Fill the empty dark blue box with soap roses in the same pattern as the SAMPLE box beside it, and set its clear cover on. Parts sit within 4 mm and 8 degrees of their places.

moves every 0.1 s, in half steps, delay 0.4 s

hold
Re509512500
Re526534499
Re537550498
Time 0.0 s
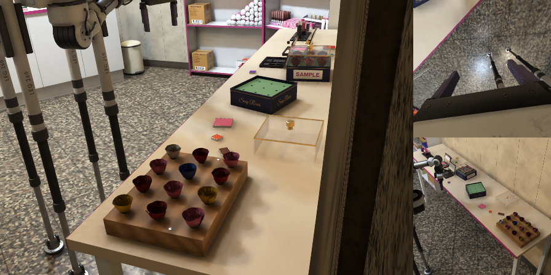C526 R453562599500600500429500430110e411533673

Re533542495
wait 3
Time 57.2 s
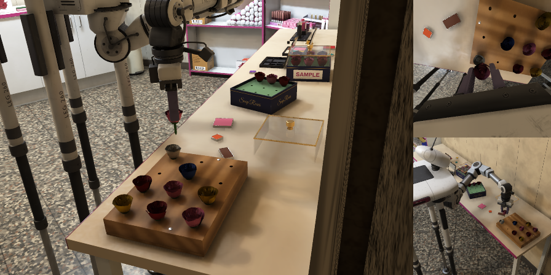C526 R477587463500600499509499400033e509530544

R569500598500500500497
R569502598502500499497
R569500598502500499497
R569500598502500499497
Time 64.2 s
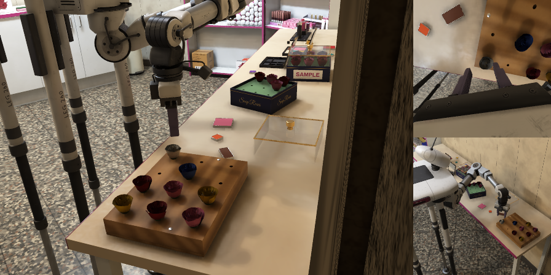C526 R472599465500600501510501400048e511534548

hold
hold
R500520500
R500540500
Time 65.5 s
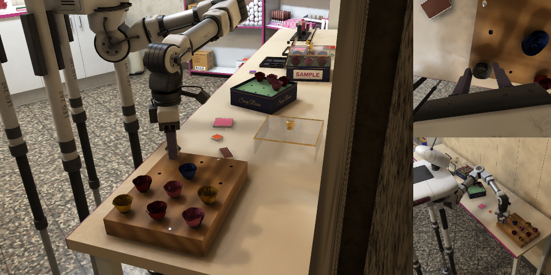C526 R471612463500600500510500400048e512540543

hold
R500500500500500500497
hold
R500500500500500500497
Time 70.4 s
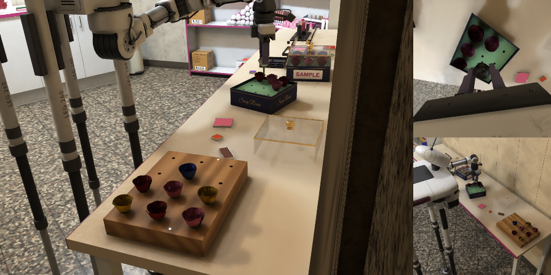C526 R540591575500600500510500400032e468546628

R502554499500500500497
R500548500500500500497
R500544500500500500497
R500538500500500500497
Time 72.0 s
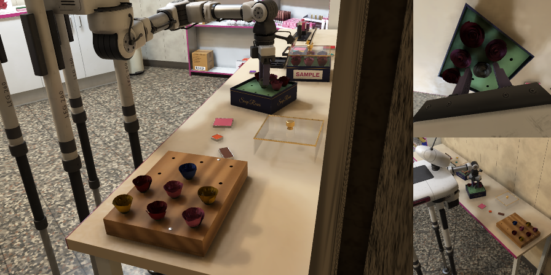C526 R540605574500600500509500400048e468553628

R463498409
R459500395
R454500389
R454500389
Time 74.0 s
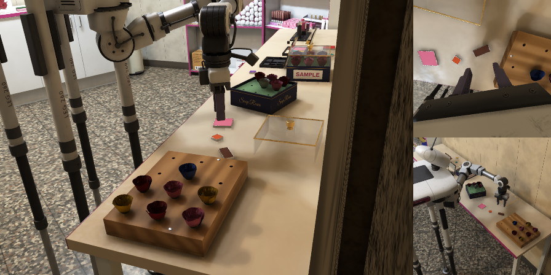C526 R498597476500600501510501400048e510537565

R453500392
R455500391
R455500393
R456502399
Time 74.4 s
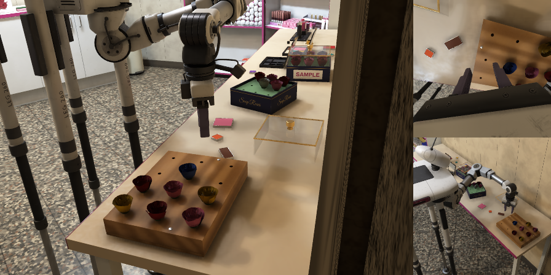C526 R490597457500600501510501400048e511536547

R463508413498500501500
R472516431
R483528459
R492534479
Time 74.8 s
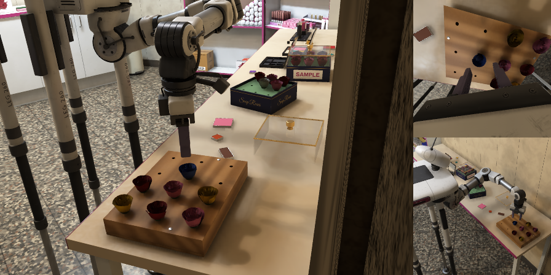C526 R481597434500600501510501400048e507536523

R499524494
R499510498
hold
hold
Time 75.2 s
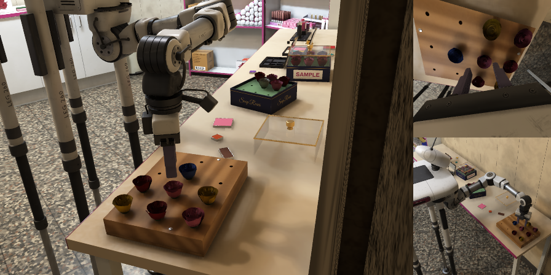C526 R476602422500600500510500400048e502540508

R502520499
R502540499
R502548499
R502538499
R502522499
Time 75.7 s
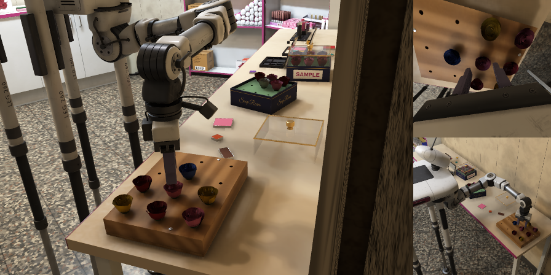C526 R476603422500600500510500400048e502541508

hold
hold
R500500500500500500497
hold
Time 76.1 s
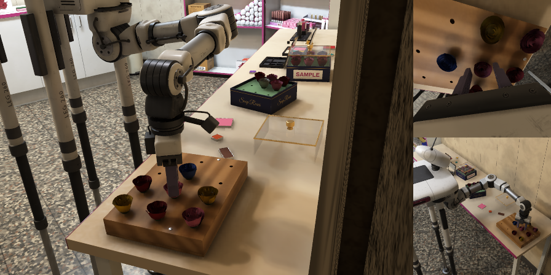C526 R476612422500600500509500400048e502545507

hold
hold
R501500502500500500497
hold
R500500500500500500497
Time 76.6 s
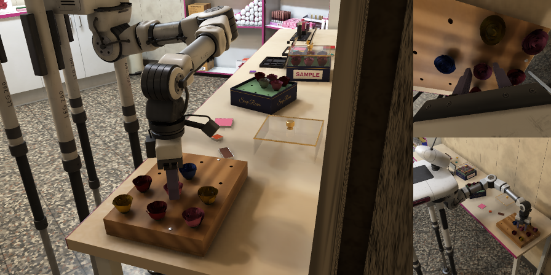C526 R476612422500600500509500400045e502545507

hold
R500500500500500500497
hold
R500496500500500500497
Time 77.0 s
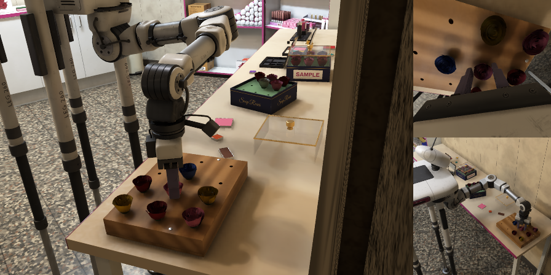C526 R476612422500600500509500400039e503545508

R500476500500500500497
R500452500500500500497
R501424502500500500497
R501410506500500500497
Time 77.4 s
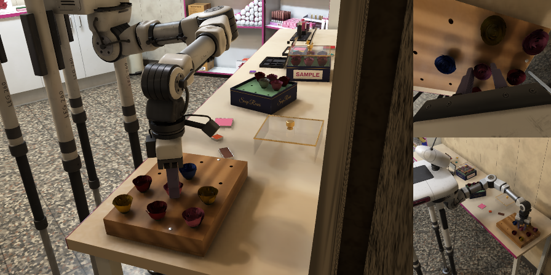C526 R476612422500600500509500400037e503545508

R507408523500500500497
R515422546500500500497
R526450572500500500497
R531476589500500500497
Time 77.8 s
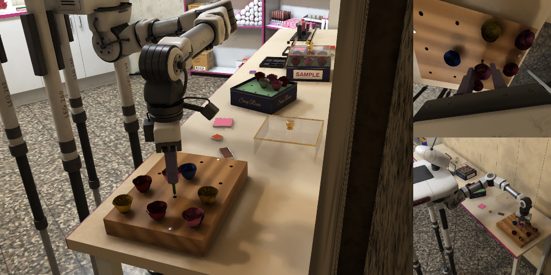C526 R476598422500600500510500400035e502539509

R536494603502500499497
R536498609502500499497
R538500613500500500497
R538500613501500502497
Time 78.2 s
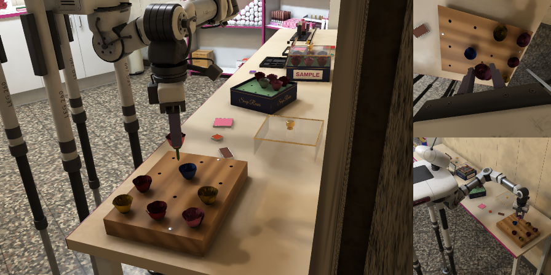C526 R480587433500600499510499400034e504533517

R541502613501500502497
R540502612503500501497
R538502613502500499497
R538500613502500499497
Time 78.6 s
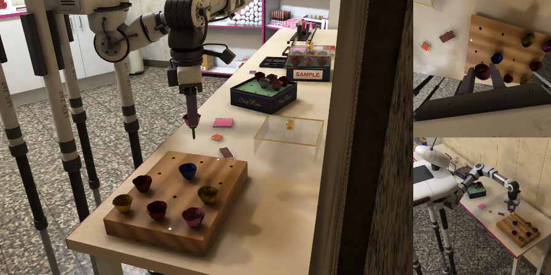C526 R487587455500600499510499400033e509532539

R538500613500500500497
R538500613500500500497
R538502613502500499497
R539500614503500501497
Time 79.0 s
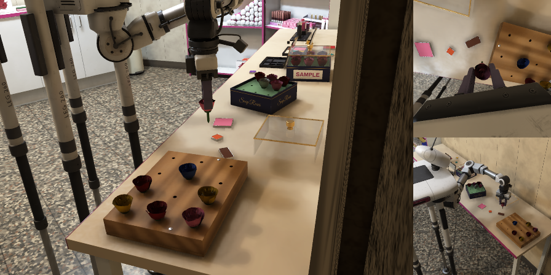C526 R495587478500600500509500400032e509533563

R538500613503500501497
R538500613500500500497
R538500613500500500497
R538500613502500499497e425500584
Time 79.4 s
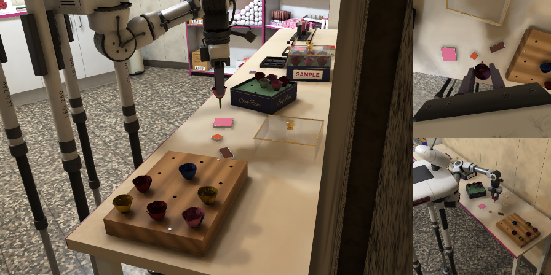C526 R503587503500600500509500400032e500538593

R538500613502500499497e418480575
R538500613502500499497e421490567
R538500613501500502497e430512558
R538502613501500502497e433512550
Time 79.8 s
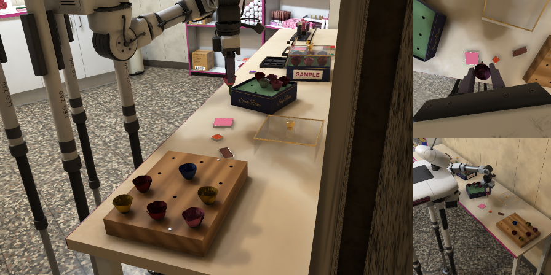C526 R510587523500600499509499400032e491543608

R538500613500498500497e429486541
R536498612502498499497e432482535
R536498612502500499497e445500529
R535500605502500499497e459512522
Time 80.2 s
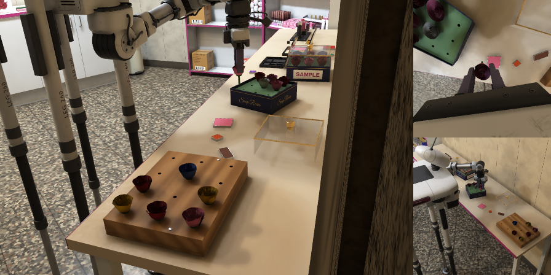C526 R518587546499600500509500400032e475542622

R532502591500500500497e468512517
R526506572500500500497
R516516548500500500497
R508524527502500499497
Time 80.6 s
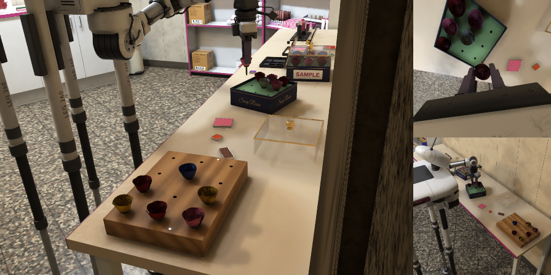C526 R525587569500600500509500400032e462541630

R503518510502500499497
R501508502502500499497
R500502500500500500497
R500500500500500500497
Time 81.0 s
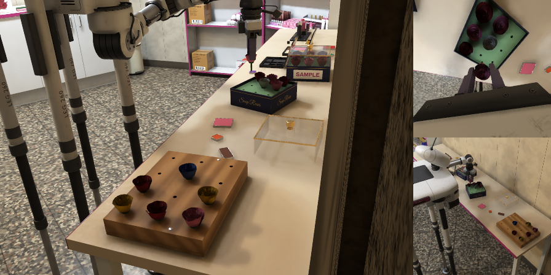C526 R530589582499600499509500400032e457544632

R500502500500500500497
R501520497500500500497
R501540497500500500497
R502554499500500500497
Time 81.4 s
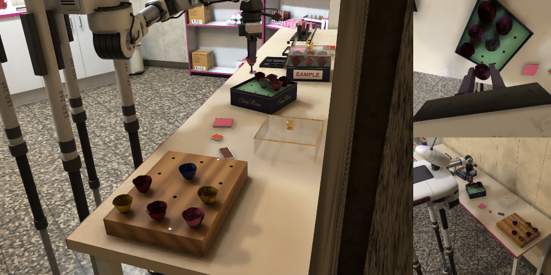C526 R530591583500600500509500400032e457545633

R501554502500500500497
R500548500500500500497
R500542500500500500497
R500538500
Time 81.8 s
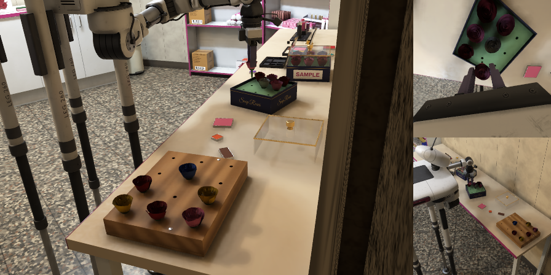C526 R530596582500600500509500400032e457547633

R500532500500500500516
R500518500
hold
hold
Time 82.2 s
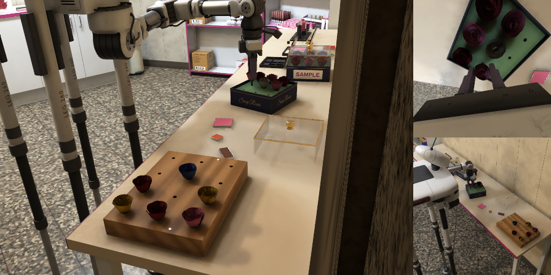C526 R530606582500600500509500400032e457552634

R500500500
hold
hold
hold
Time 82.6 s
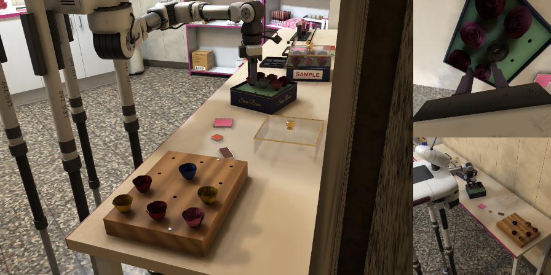C526 R530609582500600500509500400047e457554634

R500476500
R498454496
R492440484
R484446468
R476464445
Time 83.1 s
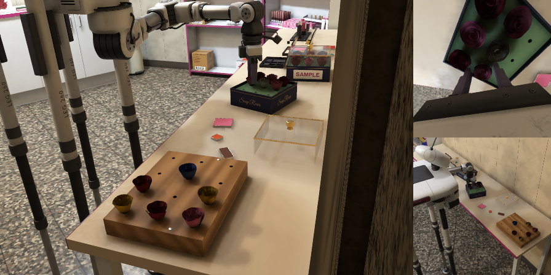C526 R530609582499600500509500400048e457554634

R466486425
R457498405
R452500394
R449500389
